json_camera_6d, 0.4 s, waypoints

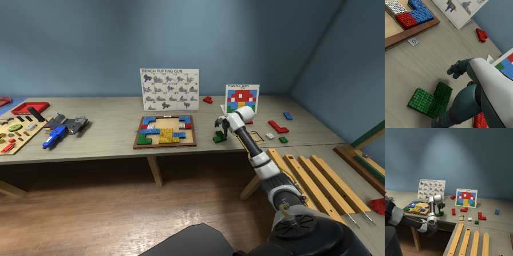R 173 18 778, -4 73 69, -32 -66 68, 89, tips 14 -5 125, 24 99 125, 6 99 125, -10 40 66, -22 39 59. Base. Head -26 38. Camera 600, 4 -72 -69
{"arm": {"position": [0.173, 0.018, 0.778], "rotation": [-0.946, 0.191, -0.263, -0.322, -0.661, 0.678], "gripper": 0.089, "thumb": [0.014, -0.005, 0.125], "index": [0.024, 0.099, 0.125], "middle": [0.006, 0.099, 0.125], "ring": [-0.010, 0.040, 0.066], "little": [-0.022, 0.039, 0.059]}, "base": [0.000, 0.000, 0.000], "head": [-0.449, 0.659]}

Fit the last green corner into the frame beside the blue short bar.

{"arm": {"position": [0.179, 0.031, 0.791], "rotation": [-0.945, 0.193, -0.265, -0.325, -0.660, 0.677], "gripper": 0.089, "thumb": [0.015, -0.005, 0.125], "index": [0.024, 0.098, 0.125], "middle": [0.006, 0.099, 0.125], "ring": [-0.010, 0.040, 0.066], "little": [-0.021, 0.039, 0.059]}, "base": [0.000, 0.000, 0.000], "head": [-0.449, 0.658]}
